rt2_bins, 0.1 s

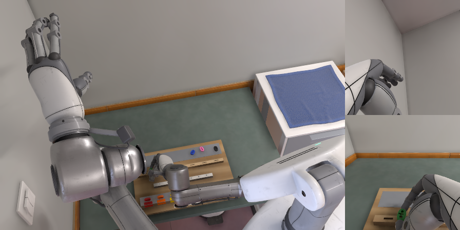R 655 -32 36, 41 39 -82, 69 -72 1, 8, tips 17 33 122, 18 69 124, 7 47 73, -11 44 65. L 504 148 852, 76 -62 -17, -35 -19 -92, 104, tips 9 10 133, 25 -112 135, 6 -113 135, -11 -113 131. Base. Camera -7 313 1235, 52 -39 -76, -66 -75 -8

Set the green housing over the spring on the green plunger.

0 121 126 130 115 138 146 255 128 128 128 128 128 128 128 128 128 128 128 128 128 128 128 128 128 128 0 128 128 128 128 128 128 128 128 128 128 128 128 128 128 128
